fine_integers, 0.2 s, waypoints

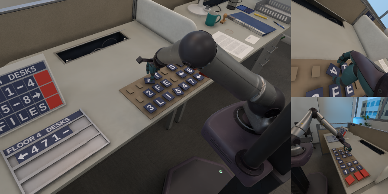R 564 137 52, 0 0 -100, 94 -35 0, 47, tips 15 16 125, 24 78 125, 6 78 125, -10 41 66, -21 39 59. Base. Camera -141 657 794, 56 -41 -72, -49 -86 10
56363,13658,5220,-25769,-17937,-9,4739,1524,1562,12453,2364,7804,12512,635,7798,12522,-969,4058,6578,-2133,3943,5925,0,0,0

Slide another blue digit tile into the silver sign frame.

56370,13751,4249,-25760,-17946,-1,4765,1531,1533,12455,2363,7822,12514,633,7812,12525,-970,4059,6592,-2074,3950,5861,-7,-9,0
